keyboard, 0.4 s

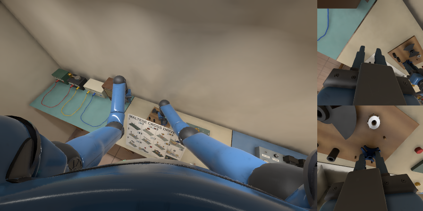R 47 913 380, 3 98 -17, 99 0 15, 28. L -244 770 493, 0 100 -4, 99 1 13, 29. Base. Camera 941, 0 86 51, 100 0 0

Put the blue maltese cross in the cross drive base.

R> f1 x28
